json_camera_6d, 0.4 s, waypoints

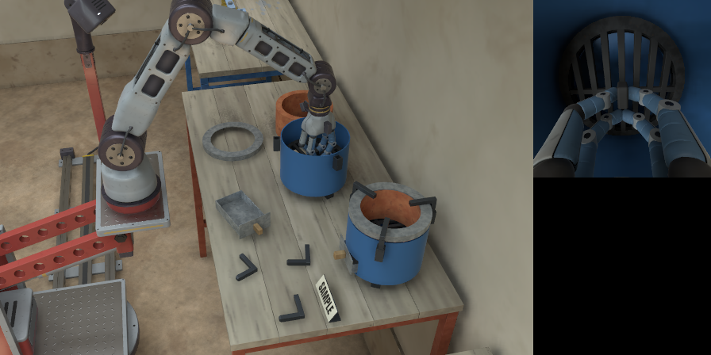R 148 -67 1819, 1 78 63, 86 -33 39, 7, tips 18 -10 145, 18 13 146, -18 5 145, -18 -4 145. Base. Camera 1205, -1 -78 -63
{"arm": {"position": [0.148, -0.067, 1.819], "rotation": [-0.509, -0.534, 0.675, 0.861, -0.328, 0.389], "gripper": 0.007, "thumb": [0.018, -0.010, 0.145], "index": [0.018, 0.013, 0.146], "middle": [-0.018, 0.005, 0.145], "ring": [-0.018, -0.004, 0.145]}, "base": [0.000, 0.000, 0.000]}

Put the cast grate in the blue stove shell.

{"arm": {"position": [0.148, -0.061, 1.824], "rotation": [-0.509, -0.537, 0.672, 0.861, -0.330, 0.388], "gripper": 0.000, "thumb": [0.018, 0.019, 0.127], "index": [0.018, -0.031, 0.114], "middle": [-0.018, -0.034, 0.114], "ring": [-0.018, 0.036, 0.113]}, "base": [0.000, 0.000, 0.000]}
